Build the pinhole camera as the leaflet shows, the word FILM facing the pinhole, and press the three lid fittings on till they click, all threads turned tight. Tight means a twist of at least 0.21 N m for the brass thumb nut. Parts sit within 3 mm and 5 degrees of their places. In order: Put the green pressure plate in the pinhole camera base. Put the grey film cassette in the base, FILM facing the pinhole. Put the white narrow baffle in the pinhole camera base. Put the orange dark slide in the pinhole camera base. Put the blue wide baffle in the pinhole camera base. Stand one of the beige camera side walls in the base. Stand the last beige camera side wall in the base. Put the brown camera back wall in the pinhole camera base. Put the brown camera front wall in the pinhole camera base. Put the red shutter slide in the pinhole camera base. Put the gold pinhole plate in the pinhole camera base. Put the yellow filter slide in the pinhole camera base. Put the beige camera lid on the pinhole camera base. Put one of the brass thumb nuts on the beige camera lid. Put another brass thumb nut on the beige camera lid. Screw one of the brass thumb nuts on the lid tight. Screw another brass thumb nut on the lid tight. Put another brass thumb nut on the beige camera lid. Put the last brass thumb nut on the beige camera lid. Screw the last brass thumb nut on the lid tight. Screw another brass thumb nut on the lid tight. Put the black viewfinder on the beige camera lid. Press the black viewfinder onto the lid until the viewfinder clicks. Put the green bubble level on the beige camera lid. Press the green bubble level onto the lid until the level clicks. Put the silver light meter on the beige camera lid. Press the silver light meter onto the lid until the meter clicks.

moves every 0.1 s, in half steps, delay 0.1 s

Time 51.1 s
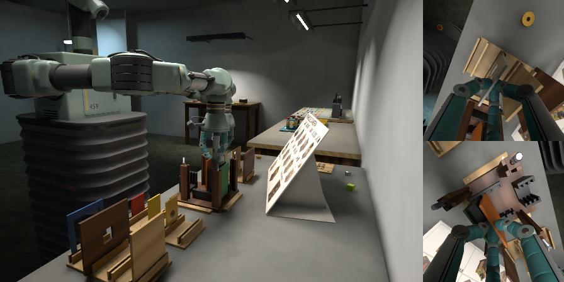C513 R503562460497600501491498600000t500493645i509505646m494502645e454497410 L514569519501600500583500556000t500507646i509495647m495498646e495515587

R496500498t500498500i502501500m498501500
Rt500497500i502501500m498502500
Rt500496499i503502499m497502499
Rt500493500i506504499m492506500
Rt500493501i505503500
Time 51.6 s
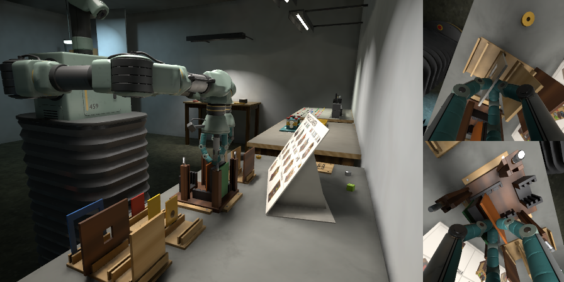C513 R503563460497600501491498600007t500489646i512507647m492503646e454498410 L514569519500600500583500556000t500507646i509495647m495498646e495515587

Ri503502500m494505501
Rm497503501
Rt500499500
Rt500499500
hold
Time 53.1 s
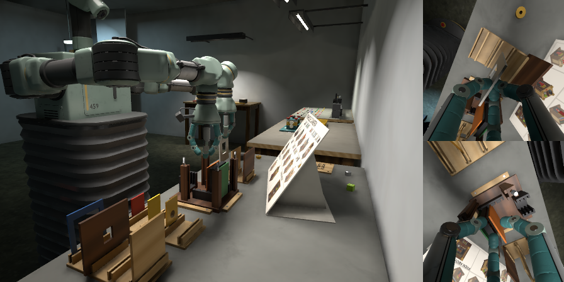C513 R494554449498600501491499600026t500479647i518511646m482510646e447492397 L514551511500600500583500556000t500507646i509495647m495498646e500506577

R388496386500502500500 L460416384501500501500
R386498387 L449428384500500503500
R388500389 L439440382
R386502387 L433456379500500503500
R386506387499500501500 L429480380e504478370
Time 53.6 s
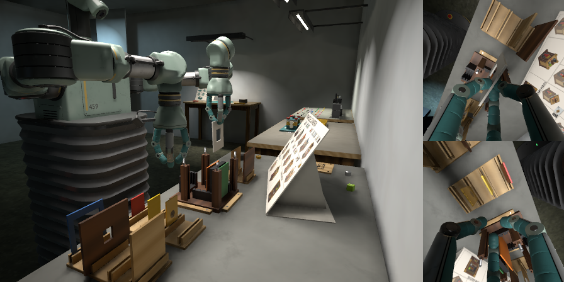C513 R473554427499600501492499600026t500479647i518511646m482510646e424491371 L508535488499600501583500556000t500507646i509495647m495498646e508496552

R386508387 L432506389501500504500
R388512389497502500500 L448526418
R388514392 L469536452
R393520397 L488530484
R403524408499502499500
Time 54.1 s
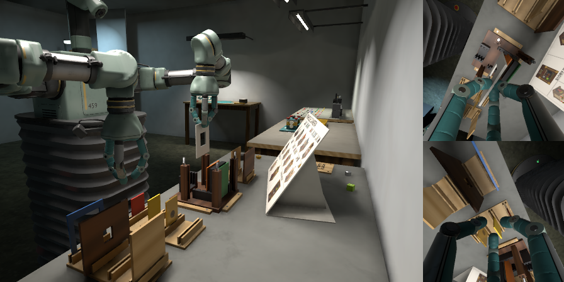C513 R447556400500600501493499600026t500479647i518511646m482510646e393493355 L494535464497600502583502556000t500507646i509495647m495498646e508495530

R426530432
R451530456 L500498503
R477520478
hold
hold
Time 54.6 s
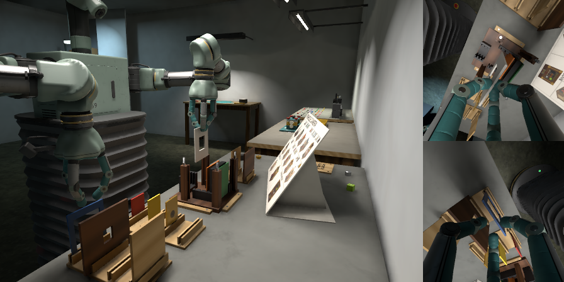C513 R432562385500600501494499600026t500479647i518511646m482510646e370496352 L494537464497600501583502556000t500507646i509495647m495498646e508497530

hold
hold
hold
hold
R500498506 L500498506
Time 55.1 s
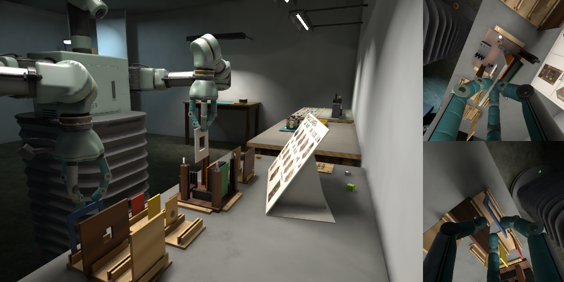C513 R432562385500600500494500600026t500479647i518511646m482510646e370497352 L494537464497600501583502556000t500507646i509495647m495498646e508497530

R501498507
L501498507
hold
hold
hold
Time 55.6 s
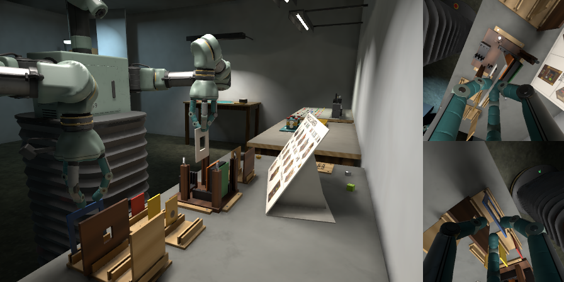C513 R432563385500600500494500600026t500479647i518511646m482510646e371497352 L494537464497600501583502556000t500507646i509495647m495498646e508497530

R498508504 L499510501500502503500
R500522506 L499524501498504504500
R500532506 L499550501
R501532504t500504500i497498500m503498500 L500570503
R500522503t500505500i496498500m504498500 L500584503
Rt500505500i496498500m504498500 L499586501
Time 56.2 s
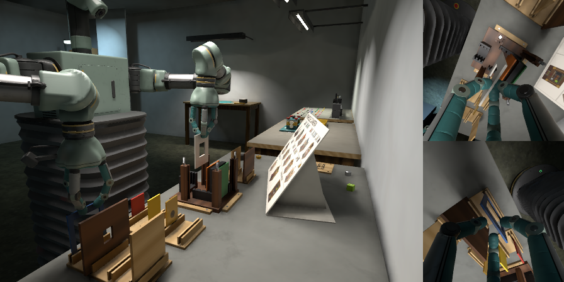C513 R433567386500600500494500600025t500480647i518510647m483510646e371499352 L494544464495600501584504554000t500507646i509495647m495498646e508503531

Rt500505500i496498500m504498500 L497570503
Rt500505500i496498500m504497500 L497550503500500500500
Rt500505500i496497500m504497500 L498526504
R498496504t500505500i496497500m504497500
Rt500505500i496497500m504498500
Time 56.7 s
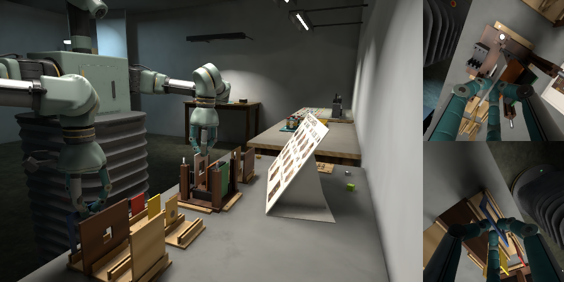C513 R433569386500600500494500600010t500488647i512507647m488507647e371500352 L494559464494600501584504554000t500507646i509495647m495498646e507512532

Rt500501500i499500500m505498500
Rt500499500m505498500
Rm505497499
Rt500506497i492495496m506497496
Rt500515493i482489489m515492489
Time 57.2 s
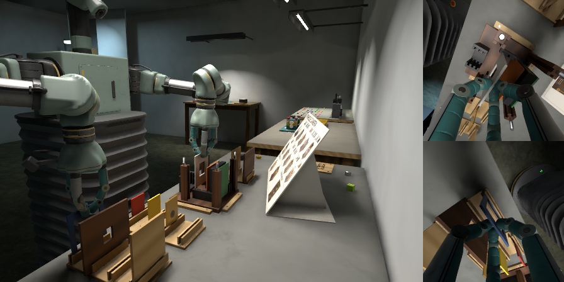C513 R433569386500600500494500600006t500489647i512507648m493504647e372500352 L494559464494600501584504554000t500507646i509495647m495498646e507513532

Rt500521488i473485481m523487481 L500498503
Rt500521487i473485479m524487480 L501500501
L501504501
L500508503
L498510504
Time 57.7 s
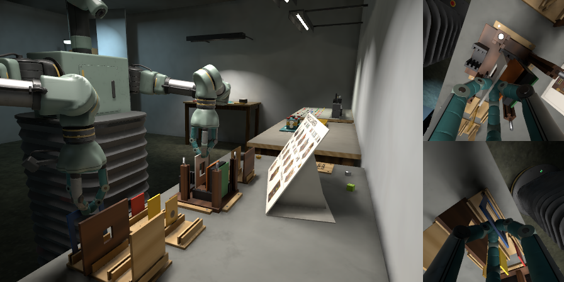C513 R433569386500600500494500600000t500494646i509505646m495503645e372500352 L495559464495600501584504554000t500507646i509495647m495498646e507513532

Ri474485480 L498510504
L498508504
hold
hold
hold
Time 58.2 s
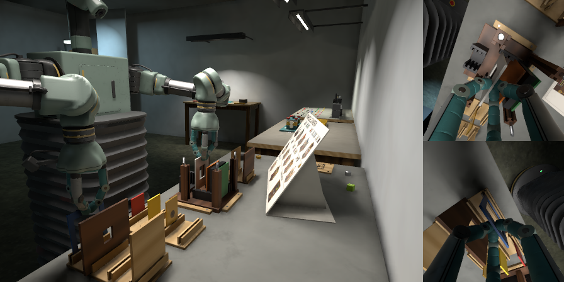C513 R433569386500600500494500600000t500494646i509505646m495503645e372500352 L495562464494600501584504554000t500507646i509495647m495498646e507514532

L499504501
L499510501499500501500
L500516503
L500514503t500485491i478513485m520510486
Lt500495497i492505496m507504496
Lt500501500i501500500m499500500
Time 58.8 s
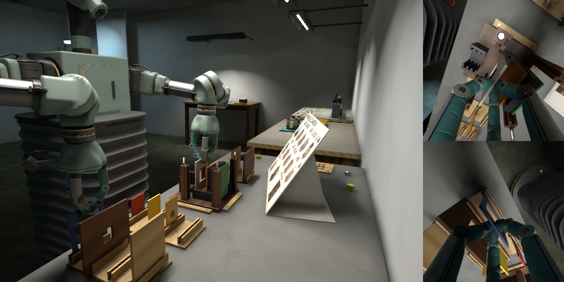C513 R433569386500600500494500600000t500494646i509505646m495503645e372500352 L495564464494600501584505554000t500507646i509495647m494498646e507516533

Lt500502500i502499500m498499500
Lt500502499i502498499m498498499
Lt500503499i502498499m497498499
Lt500508500i507496499m492494500
Lt500508501i506497500m492494501
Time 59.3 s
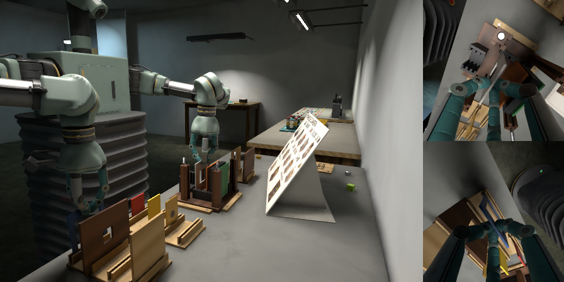C513 R433569386500600500494500600000t500494646i509505646m495503645e372500352 L495565464494600501584505554007t500511646i512493647m492497645e507516533

Li503498500
hold
Lt500501500
hold
hold
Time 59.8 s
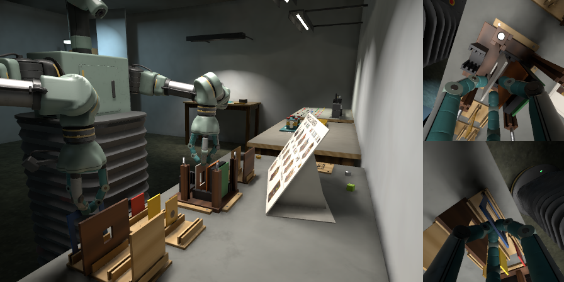C513 R433569386500600500494500600000t500494646i509505646m495503645e372500352 L495565464494600501584505554022t500519647i517490647m484491646e507516533

hold
hold
R499482501 L498484504
R501464504 L503468506t500503500i503499500m497498500
R509438516 L518450519499500499500
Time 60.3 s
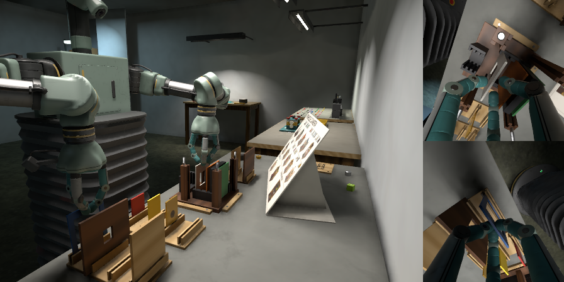C513 R433569386500600500494500600000t500494646i509505646m495503645e372499352 L495564464494600501584505554022t500519647i517490647m484491646e507516533

R522422532 L538442538t500503500i502499500
R539416556 L563450570500500497500
R555416577 L580464597500500497500
R566422591e619454525 L588482618
R573424596500500503500e625450534 L586490627499498496500e486488617
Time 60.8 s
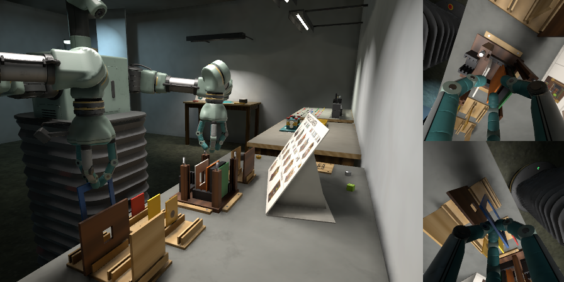C513 R438554393500600500494500600000t500494646i509505646m495503645e381493353 L503555473495600501584504554028t500522647i519489647m481489646e508508542

R573428596 L582498632
R575432597 L576504631500498494500
R575438597 L569514627
R577442597 L560524614502500496500
R580446597 L542530583500500494500
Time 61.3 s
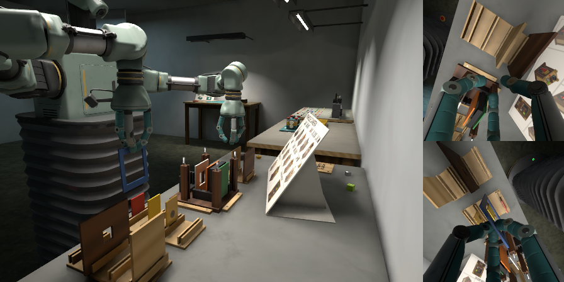C513 R454539413499600500494500600000t500494646i509505646m495503645e407483362 L521555500498600500584502555028t500522647i519489647m481489646e504506567

R583450598 L527532552
R584456599503500500500 L511522523
R586462598
R587468599
R587476599
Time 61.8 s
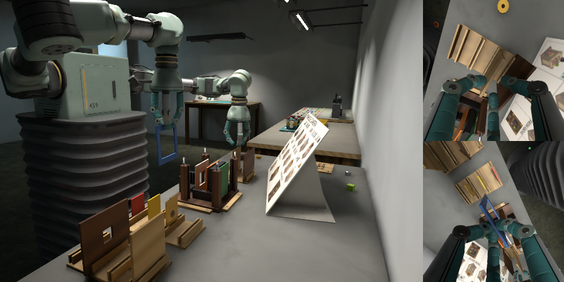C513 R472529434498600501494499600000t500494646i509505646m495503645e429476379 L528561512500600500584500555028t500522647i519489647m481489646e501508577

R589488601
R589502598500500500500
R585524588
R574546573503500500500
R552554550
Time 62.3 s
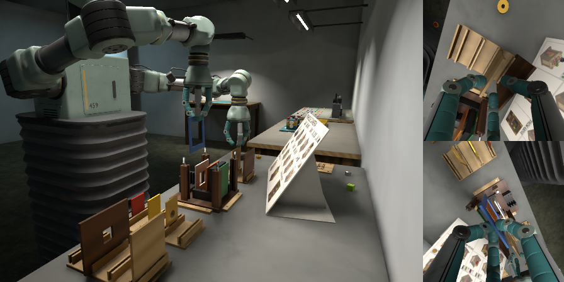C513 R492528456497600501494499600000t500494646i509505646m495503645e446474403 L528561512500600500584500555028t500522647i519489647m481489646e501508577

R527548526
R508530509
hold
hold
hold
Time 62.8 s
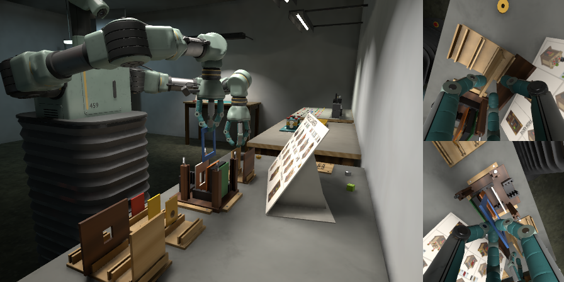C513 R499537462497600502494498600000t500494646i509505646m495503645e451480410 L528561512500600500584500555028t500522647i519489647m481489646e501508577

hold
hold
hold
L496498496
R495498494
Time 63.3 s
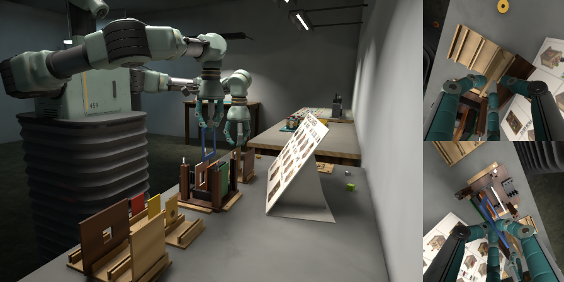C513 R499537462497600502494498600000t500494646i509505646m495503645e452480410 L528561512500600500584500555028t500522647i519489647m481489646e501508577

hold
L497496497
hold
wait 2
R494508500498498504500 L494508503
R494522500497498508500 L494522505500498500500
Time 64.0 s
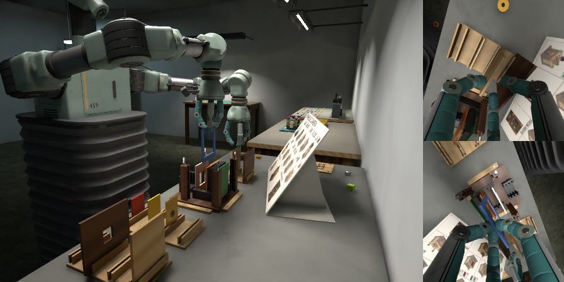C513 R499537462497600502494498600000t500494646i509505646m495503645e451480410 L528561512500600500584500555028t500522647i519489647m481489646e501508576

R494550500 L494532505
R496570501 L496534504t500495500i496502500m503502500
R496586498 L499522501m504502500
R496586498 L497510500t500494500i496502500m504502500
R496572498 Lt500494500i495503500m504502500
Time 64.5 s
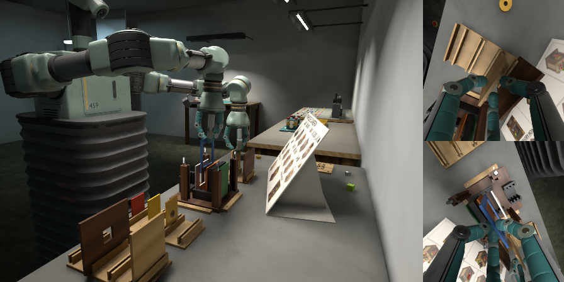C513 R499548462494600501493499600000t500494646i509505646m495503645e453487411 L527567513500600500583500556023t500519647i517490647m483490647e500511577

R496552498 Lt500495500m504502500
R496526501 Lt500495500i495503500m504502500
Lt500494500i495503500m504502500
Lt500496500i497502500m504503500
Lt500500499i500500499m504503500
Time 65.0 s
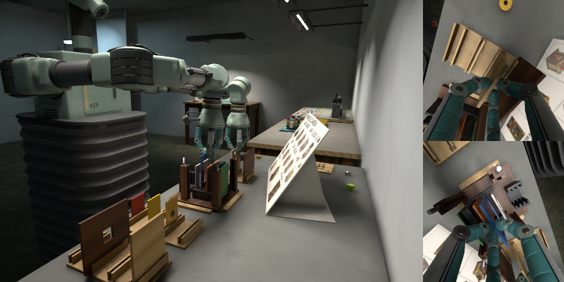C513 R499559462494600501493499600000t500494646i509505646m495503645e454494411 L528567513500600500583500556010t500512647i512493647m488493647e500511577

Lm505503500
R497498497 Lm505502500
Lm506502500
Lt500495498i492505496m507503496
R496502498 Lt500487493i482510489m516508488
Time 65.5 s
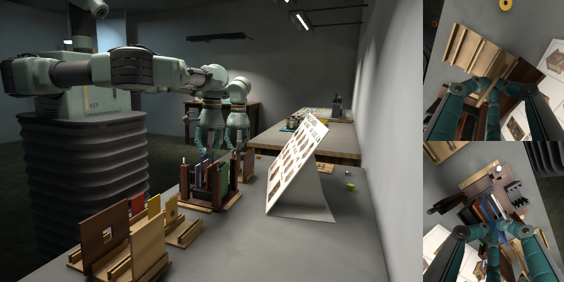C513 R499559462494600501493499600000t500494646i509505646m495503645e454494411 L528567513500600500583500556007t500512646i513493647m493496648e500511577

R497508497 Lt500481489i473515482m524513480
R497512497 Lt500481489i473515481m524512480
R497512497 Li474514481
hold
R497502500
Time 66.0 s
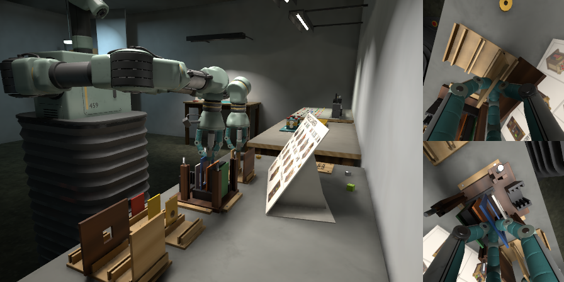C513 R499561462494600501493499600000t500494646i509505646m495503645e454496410 L528567513500600500583500556001t500507645i511494646m495498645e500511577

hold
R497498500
hold
R496498498
R496504498
R494510500503500500500
R494516500
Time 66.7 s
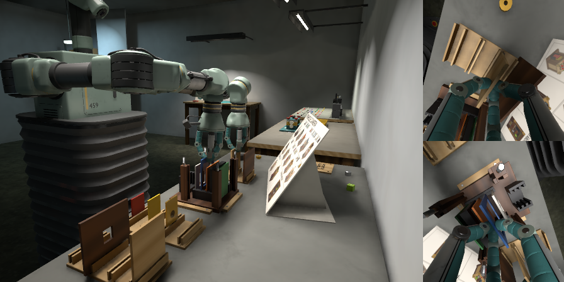C513 R499562462494600501493499600000t500494646i509505646m495503645e454496410 L528567513500600500583500556001t500507645i511494646m495498645e500511577

R496514498t500515491i480488486m518490486
R497510500t500505497i493496496m507496496
Rt500499500i501500500m499500500
Rt500498500i502501500m498501500
Rt500497500i502501500m497502500
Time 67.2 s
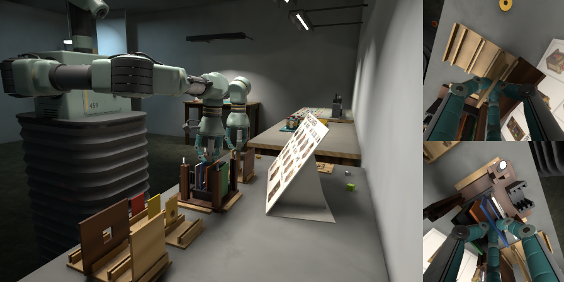C513 R499565462493600502493498600003t500492646i511506647m493503646e454499410 L528567513500600500583500556001t500507645i511494646m495498645e500511577

R496496498t500496499i502502499m497502499
Rt500491500i507504499m492505500
Ri505503500
Rt500494501i503501500m494504501
hold
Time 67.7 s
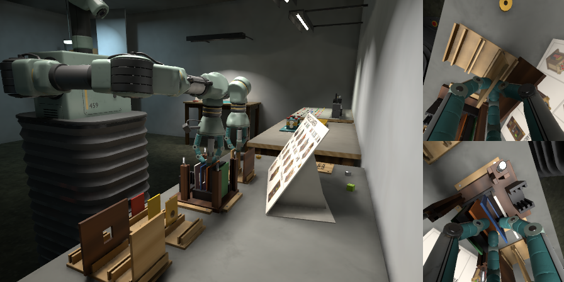C513 R499565462494600502493498600019t500483646i517510646m486508646e454498410 L528567513500600500583500556001t500507645i511494646m495498645e500511577

hold
hold
R497482500t500499500 L496480498
R496466496t500496500i502502500m497502500 L497462497500502500500
R491454473499500499500 L493436490500512500500
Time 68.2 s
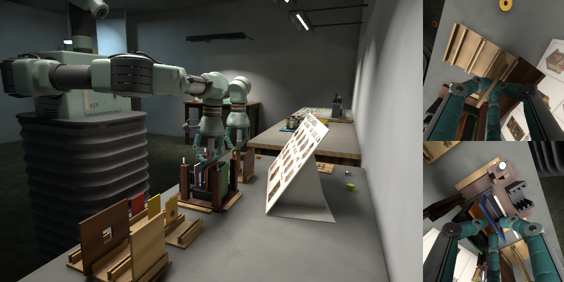C513 R499564462493600502493498600022t500481646i517509646m484509646e454498410 L527566513500600500583500556001t500507645i511494646m495498645e500511577

R481456441 L488422478500526500500
R472466400 L479410460500550500500
R463478370 L472406441500570500500
R460486351500500497500 L466406431500584500500
R457490349 L464410427500588500500
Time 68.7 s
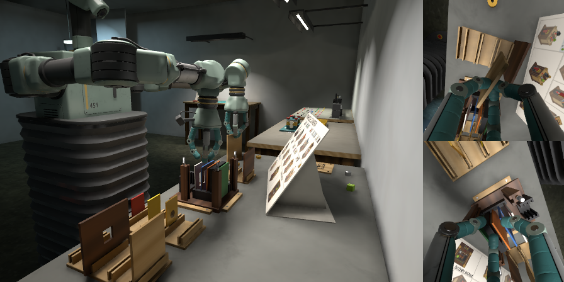C513 R495557445494600501493498600028t500478646i519511646m481511646e448492398 L525549506500600500596500528001t500507645i511494646m495498645e503502573

R455488350 L463416431500590500500
R454488354499500499500 L461422432500590500500
R453486353 L460432431499592501500
R453488353 L457444428499592501500
R451490351499502499500 L454458425497590500500
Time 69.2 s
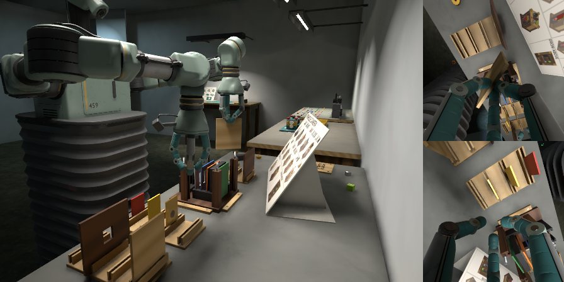C513 R486555413496600501493499600028t500478646i519511646m481511646e430490377 L517533491500600500593500463001t500507645i511494646m495498645e506488560

R450492353 L454474428499586499500
R448494351499500496500 L460496436499574499500
R448498354 L466514449500558500500
R452512361499500496500 L478532471500536500500
R457524378 L489538488
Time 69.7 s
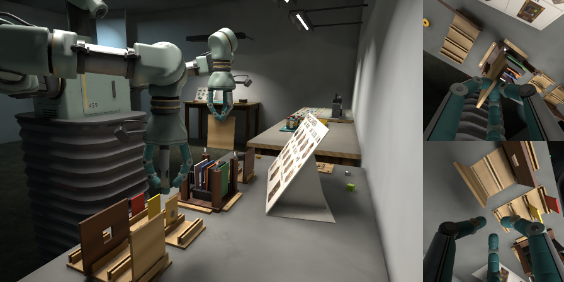C513 R476554381498600501493499600028t500478646i519511646m481511646e410488363 L509531476500600500559500419001t500507645i511494646m495498645e507482547

R470534413497502497500 L497530500
R482534448
R491524478499500499500
hold
hold
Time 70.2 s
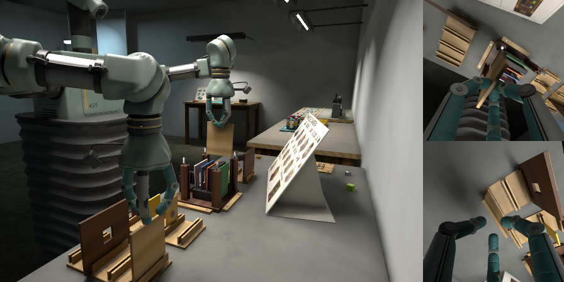C513 R471561366500600500494500600028t500478646i519511646m481511646e401492358 L508536475500600500556500417001t500507645i511494646m495498645e507485546

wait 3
R500498506
R501498507 L498498504
hold
hold
L498498504
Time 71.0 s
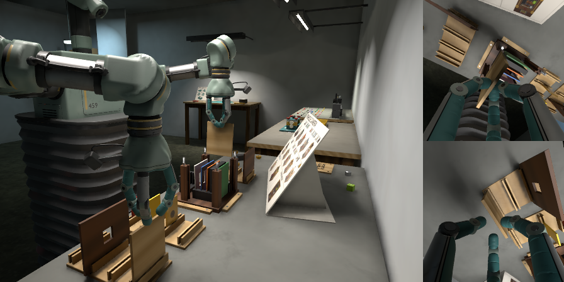C513 R471561366500600500494500600028t500478646i519511646m481511646e401493358 L508536476500600500556500417001t500507645i511494646m495498645e507485546

hold
hold
R497508503
R496520504
R496530504
R497530503
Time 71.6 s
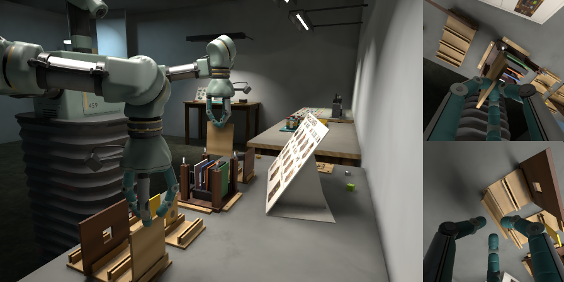C513 R471562367500600500494500600028t500478646i519511646m481511646e401493358 L509536476500600500556500417001t500507645i511494646m495498645e507485546

R499520501499500499500
hold
hold
Rt500504500i497498500m503498500
Ri496497500
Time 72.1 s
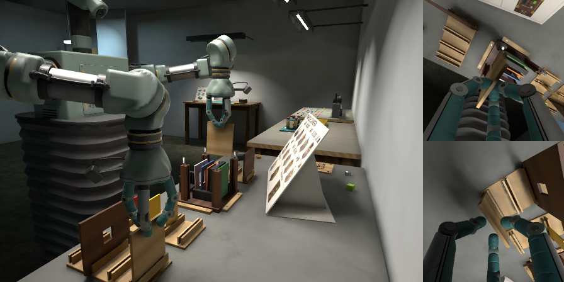C513 R471567367500600500494500600028t500478646i519511646m481511646e401496358 L509536476500600500556500417001t500507645i511494646m495498645e507485546

Rt500505500m503498500
Rt500505500i496497500m504498500
Rt500504500i496498500
Rt500504500i496498500m504498500
Rt500505500i496498500m504498500
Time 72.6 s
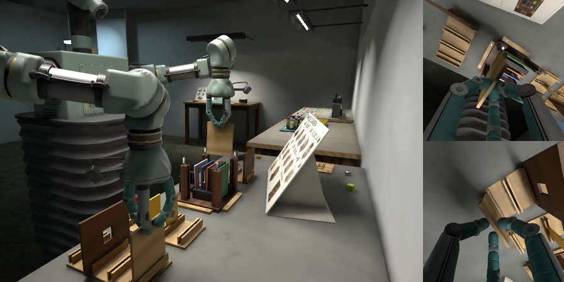C513 R471567367500600500494500600016t500485646i514508647m486508646e401496358 L509536476500600500556500417001t500507645i511494646m495498645e507485546

Ri496498500m504498500
Rt500505500i499500500m504498500
Rt500499500m504498500
Rm505497500
Rm505497500
